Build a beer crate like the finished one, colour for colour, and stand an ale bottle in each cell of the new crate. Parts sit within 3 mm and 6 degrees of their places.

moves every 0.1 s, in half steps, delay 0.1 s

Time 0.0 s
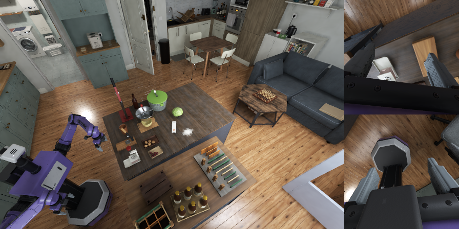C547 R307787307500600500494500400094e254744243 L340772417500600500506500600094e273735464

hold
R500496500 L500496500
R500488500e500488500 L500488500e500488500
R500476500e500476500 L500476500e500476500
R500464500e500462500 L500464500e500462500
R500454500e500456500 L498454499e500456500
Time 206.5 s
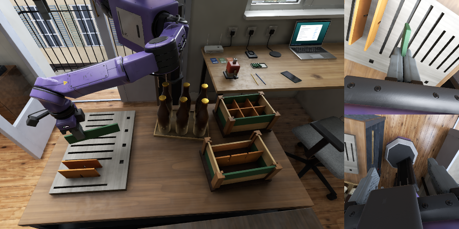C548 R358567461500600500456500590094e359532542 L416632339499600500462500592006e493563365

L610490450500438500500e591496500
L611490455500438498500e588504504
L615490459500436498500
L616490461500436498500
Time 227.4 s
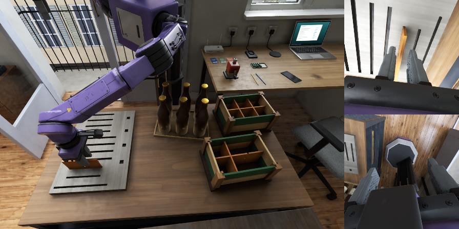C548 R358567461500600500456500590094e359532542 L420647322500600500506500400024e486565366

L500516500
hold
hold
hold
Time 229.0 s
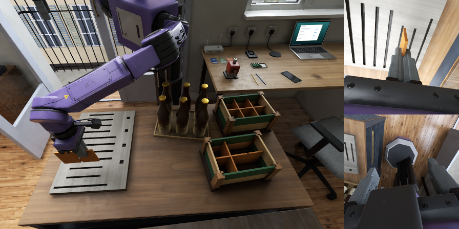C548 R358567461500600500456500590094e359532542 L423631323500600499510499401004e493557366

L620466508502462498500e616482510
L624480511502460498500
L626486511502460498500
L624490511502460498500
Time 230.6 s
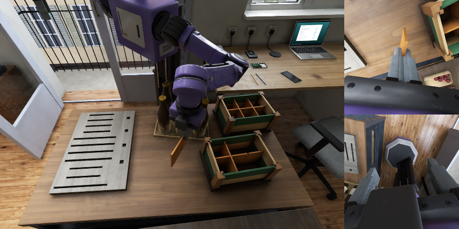C548 R358567461500600500456500590094e359532542 L513616330499600499589500455004e560592394

L626488509502460498500e539476556
L626488511500460498500e537470555
L626486511500460498500e530474550
L626490511500460500500e524478546
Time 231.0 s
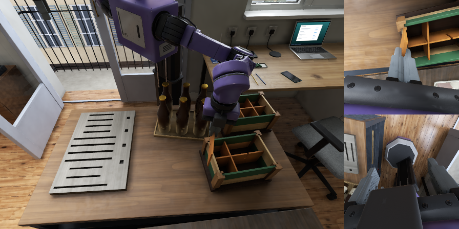C548 R358567461500600500456500590094e359532542 L537614332500600500598500480004e567589405

L622496510500460500500e519482539
L620508510500462500500e514496534
L600520507500468498500e507510525
L570530505500478498500
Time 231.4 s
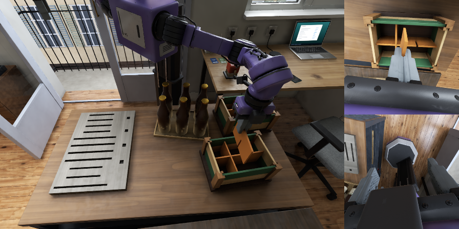C548 R358567461500600500456500590094e359532542 L560613334499600500600501505004e571586413

L538532503500488498500
L516524502
L504514501
L500506500
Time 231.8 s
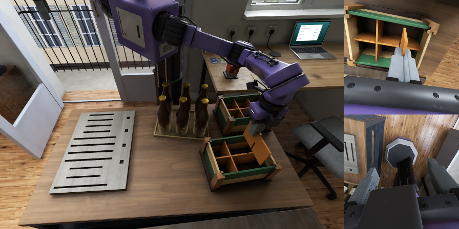C548 R358567461500600500456500590094e359532542 L570619335500600500599500516004e571589415

hold
hold
L500508500
L498516502
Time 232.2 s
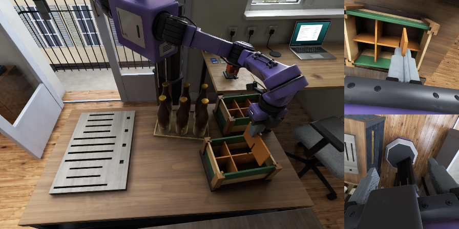C548 R358567461500600500456500590094e359532542 L570620335500600500599500516004e571589415

L498518502
L500516502
L502524500
L500536500
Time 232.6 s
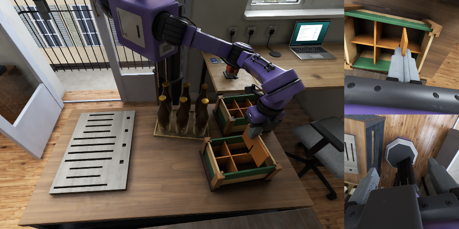C548 R358567461500600500456500590094e359532542 L570623335500600500599500516004e571591416

L500546500e493530505
L500550500e491532505
L500550500e491530505
L500544500e493524505
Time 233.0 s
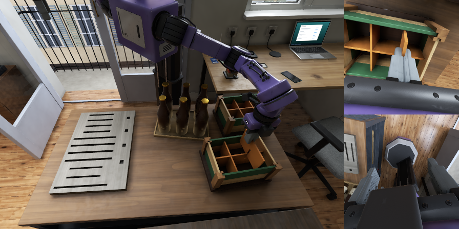C548 R358567461500600500456500590094e359532542 L570632335500600500599500516004e570595416

L500534502
L500522502
L500516500
L500514500
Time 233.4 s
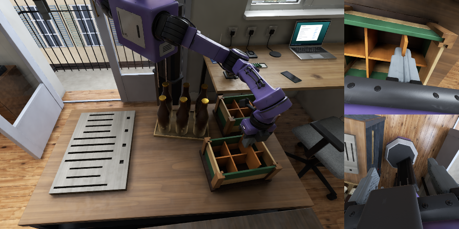C548 R358567461500600500456500590094e359532542 L570638335500600500599500516004e569599417

hold
hold
hold
L498512500
L498524500
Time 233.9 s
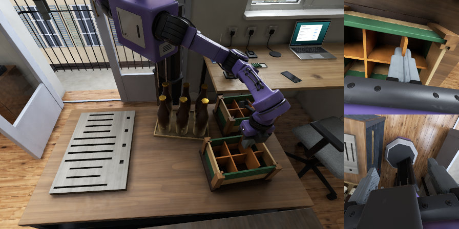C548 R358567461500600500456500590094e359532542 L570640335500600500599500516004e569599417

L500536500
L502538500
L502530500
L500520500500500500513e494514501
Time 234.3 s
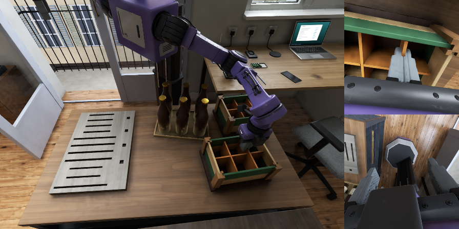C548 R358567461500600500456500590094e359532542 L570645335500600500599500516004e568601418

hold
hold
hold
hold
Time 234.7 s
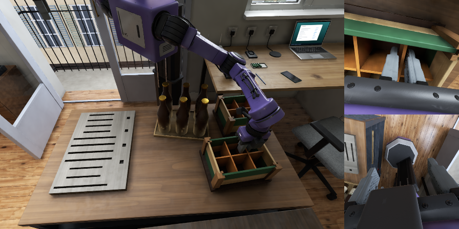C548 R358567461500600500456500590094e359532542 L570648335500600500599500516017e567603418

hold
L500484502
L500466502
L498442500
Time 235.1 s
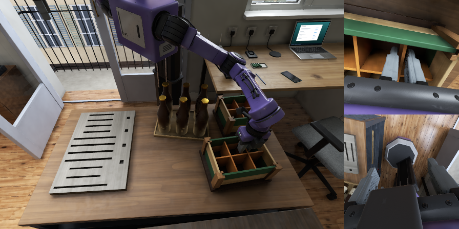C548 R358567461500600500456500590094e359532542 L570647335500600500599500516017e567603418

L498428500e509472493
L500432500
L500448500
L500472500
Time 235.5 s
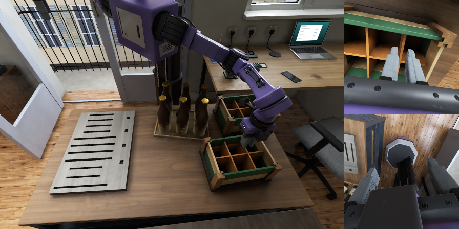C548 R358567461500600500456500590094e359532542 L569635335500600500599500516017e569598417

L500488500
hold
hold
hold
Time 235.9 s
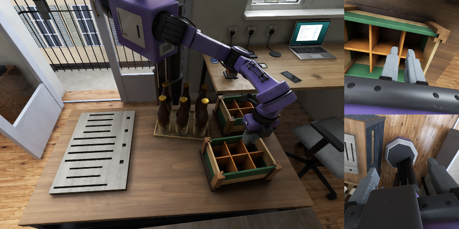C548 R358567461500600500456500590094e359532542 L570632335500600500599500516017e570596417

B500500504
B500500517
B500500535
R502500498 L504502501 B500500552
R505498497 L506502501 B500500562
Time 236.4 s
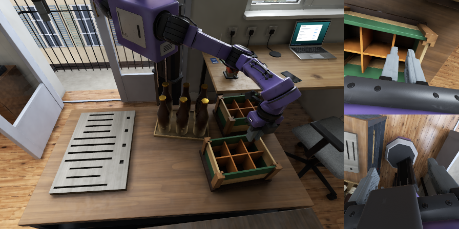C548 R359567456500600500452500588094e356532537 L577631340500600500598500520017e573596421

B500500566
L502500502 B500500564
B500500557
B500500544
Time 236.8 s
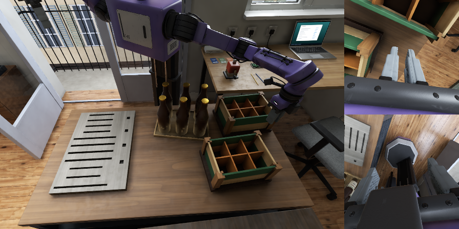C548 R369566435500600500436500577094e350532514 L604632363500600500592500538017e584596442

L498498500 B500500527
L496498497 B500500510
R496502501 L497498495
hold
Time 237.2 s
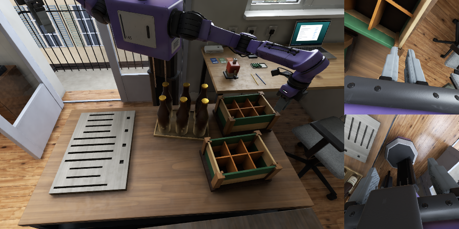C548 R374566426500600500429500571094e349531503 L615632376500600500588500547017e588596453

L498500500
hold
hold
hold
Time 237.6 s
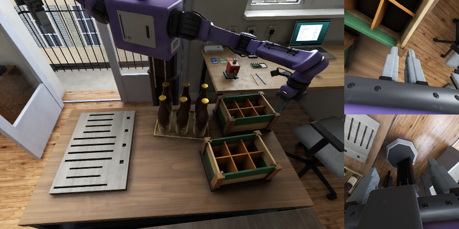C548 R373567426500600500430500571094e348532504 L614632375500600500589500546017e588596452

hold
hold
hold
L497500495 B500500502
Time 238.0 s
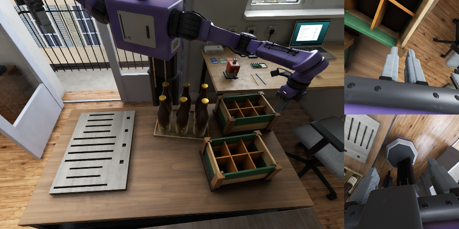C548 R374567426500600500430500571094e348532504 L614632375500600500589500546017e588596452

R502500498 L495500493500502500500 B500500504
R503500496 L493500491 B500500507
R503500494500498500500 L491500491500502500500 B500500509
R505500493 L489500488500502500500 B500500511
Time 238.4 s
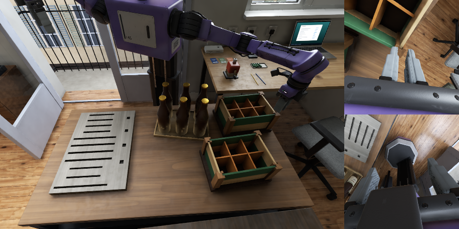C548 R375567425500600500429500570094e348532502 L615632375500600500588500547017e589595453

R507500493500498500500 L486500484500504500500 B500500513
R507500493500498500500 L483500479500504500500 B500500515
R505500491500496500500 L479500473500506500500 B500500517
R505500491 L476500468500506500500 B500500519
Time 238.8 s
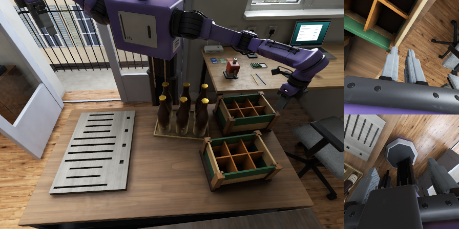C548 R379567420500600500425500566094e349531496 L617632378500600500588500548017e591595455

R505500493 L472500466500506500500 B500500520
R505500495500498500500 L469500461500508500500e502496474 B500500521
R505498497 L467498459500508500500e502496470 B500500522
R505500497 L466498455500510500500 B500500524
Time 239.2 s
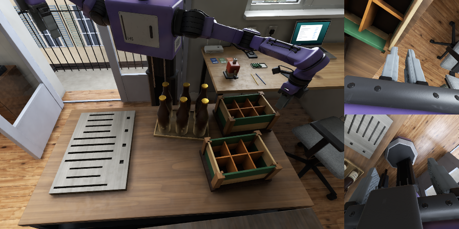C548 R384567413500600500420500560094e349530488 L618632380500600501587499550017e593593458

R503500496 L464500453500510502500 B500500524
R503500496 L460500450498510502500 B500500524
L459500448498510500500 B500500524
L457498448500510500500 B500500524
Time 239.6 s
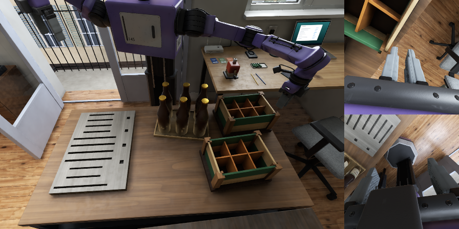C548 R391567406500600500416500554094e350530479 L620632381500600500586500550017e596591460

L459500448500510500500 B500500523
R498500502 L459498446500510500500 B500500523
L459500448500510500500 B500500522
R498500502 L461498448500510500500 B500500521
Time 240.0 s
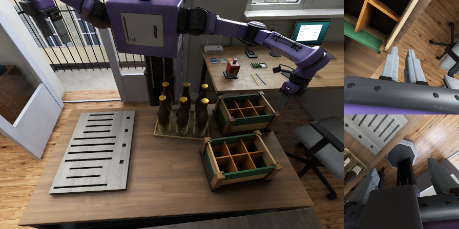C548 R397567401500600500412500548094e352530470 L620632382500600501586499551017e599587462

R497500504 L462500450498510500500 B500500519
R495500503 L464500453498510500500 B500500518
R493500505 L465500457498508500500 B500500516
R493500505500502500500 L467500461500508502500 B500500514
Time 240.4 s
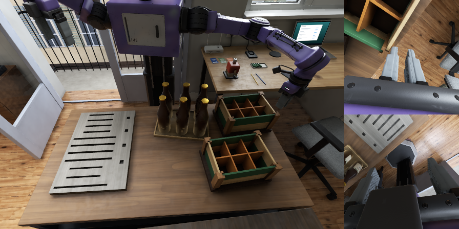C548 R401567397500600500410500543094e353530464 L619632380500600500587499550017e601583462

R493500505 L471498464500508500500 B500500512
R493500505500502500500 L474498466500506500500 B500500510
R493500505500502500500 L478498471500506500500 B500500508
R493500505 L481500477 B500500505
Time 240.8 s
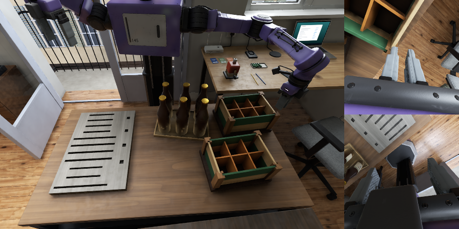C548 R403567396500600500409500541094e353531460 L618632379500600501587500549017e603579461

R491500505500504500500 L484500482500504500500
R491500507 L486500484
R491500507 L489498488498502500500
L493498493
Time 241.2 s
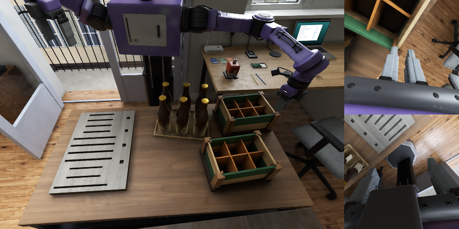C548 R403567396500600500409500542094e352531460 L615632376500600501588499548017e603577459

L497498495500502500500
hold
R500500500
hold
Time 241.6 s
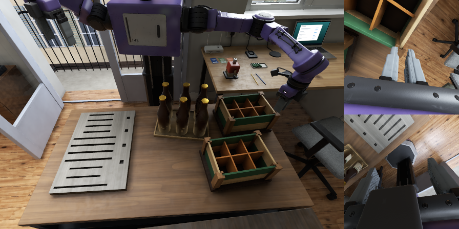C548 R402567397500600500409500542094e352531461 L615632375500600501588499547017e602576458

hold
L484494500500512498500
L466488497501524496537
L440478496501544492500
L420472493504558488500
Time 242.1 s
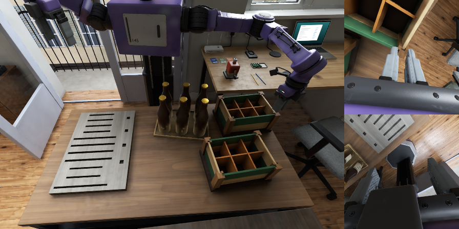C548 R402567397500600500409500542094e352531461 L612631375501600501591498540017e602576458

L406468493504566488500
L402466493506570489500
L402466493508570489500
L404466493510570487500
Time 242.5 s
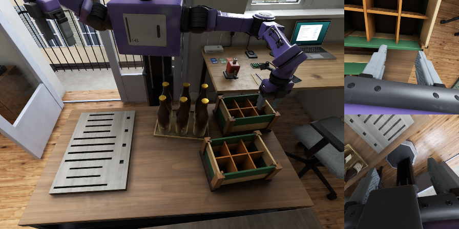C548 R402567397500600500409500542094e352531461 L596625374509600501600491501054e602575456

L404468493512570487500
L404468493514570488500
L402466493514568488500
L402466493516568488500
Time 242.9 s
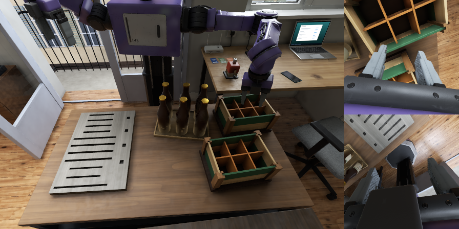C548 R402567397500600500409500542094e352531461 L578619372518598501588484456054e600570449

L402466493518568488500
L402466493518568488500
L404466493520568489500e458458436
L404468493521566491500e452462435
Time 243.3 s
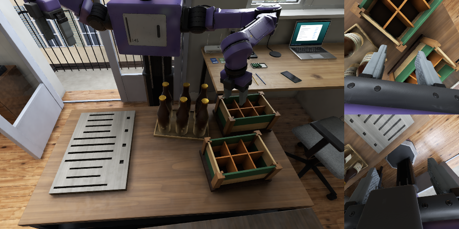C548 R402567397500600500409500542094e352531461 L559612371527596502559485420054e595561437

L404474493524566489500
L410480494522562489500
L428494494517550492500
L450506497513534496500
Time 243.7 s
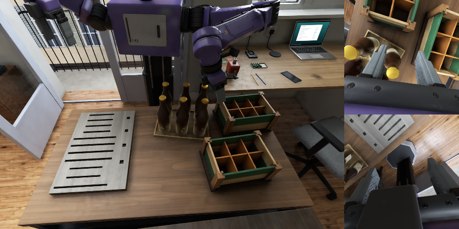C548 R402567397500600500409500542094e352531461 L541607369535594502519495402054e584553424

L474510498506518499500
hold
hold
L502500500500500500500
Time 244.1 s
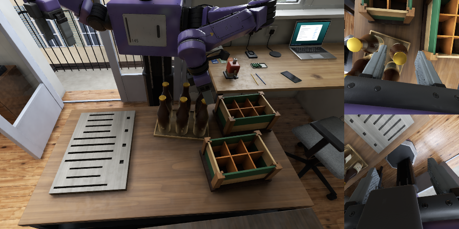C548 R402567397500600500409500542094e352531461 L534608369538593501503500400054e580552420

hold
L500504500
L500522500
L500544500e505526493
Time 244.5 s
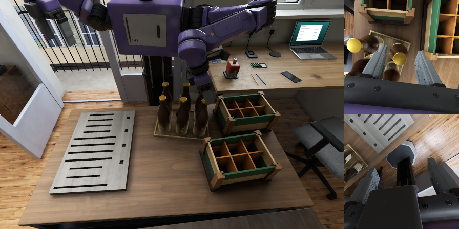C548 R402567397500600500409500542094e352531461 L535608369538593501503500400054e580552420

L500556500500502500500e505534491
L500556500
L500540500
hold
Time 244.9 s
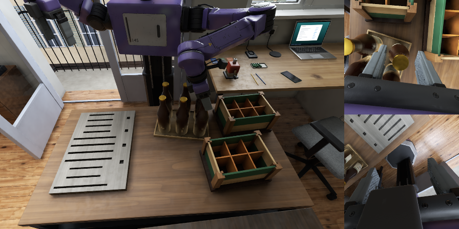C548 R402567397500600500409500542094e352531461 L535617369538592501502501400054e580557418

L498504502
L500500502
L500500500500500500460
L500500500500500500460
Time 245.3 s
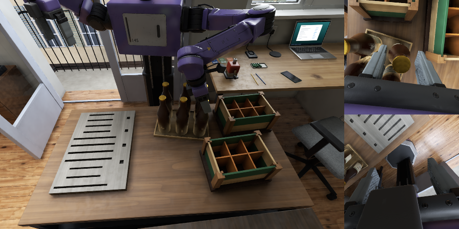C548 R402567397500600500409500542094e352531461 L534620369538593501502500400054e580558418

L500500500500500500460
L500500500500500500490
L500498500500500500490
L500482500500500500490
L500458500
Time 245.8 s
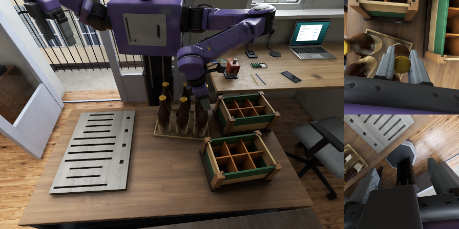C548 R402567397500600500409500542094e352531461 L535620369538593501502500400028e580558418

L500424500
L500398500e496458514
L505384493498502500500
L517386480498506500500
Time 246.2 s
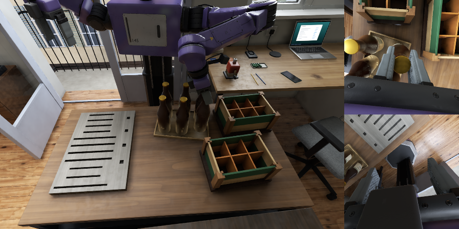C548 R402567397500600500409500542094e352531461 L535609369538593502502501400028e580552420

L538402459498510500500
L556420441498512500500
L570444427498514500500
L577460420498518500500e503524490
